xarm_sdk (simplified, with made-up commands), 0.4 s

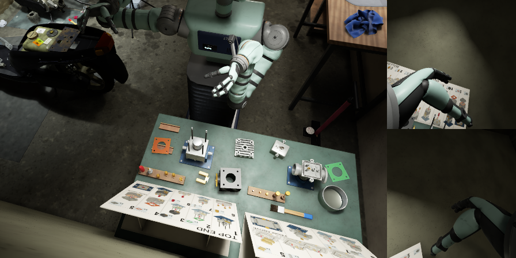R 406 -351 468, 84 48 -24, 54 -74 40, 81, tips 13 -10 103, 18 89 104, 3 90 105. L 454 26 365, 51 -82 -26, -85 -43 -32, 81, tips 13 10 103, 18 -89 104, 3 -89 105. Base. Camera 933 93 969, -45 -12 -89, -24 97 -1
right.set_servo_cartesian([406.0, -350.9, 468.5, 121.6, -62.3, 91.1])
right.set_gripper_position(850)
right.move_thumb(12.6, -10.3, 103.3)
right.move_index(17.8, 89.0, 104.3)
right.move_middle(3.4, 89.6, 105.3)
left.set_servo_cartesian([453.6, 25.5, 364.7, -129.5, -65.9, -111.0])
left.set_gripper_position(850)
left.move_thumb(12.7, 10.3, 103.3)
left.move_index(17.8, -89.0, 104.3)
left.move_middle(3.4, -89.5, 105.3)
base.move(0.0, 0.0, 0.0)

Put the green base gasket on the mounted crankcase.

right.set_servo_cartesian([406.1, -351.0, 468.4, 121.6, -62.3, 91.1])
left.set_servo_cartesian([468.4, 24.7, 345.0, -133.5, -54.7, -109.7])
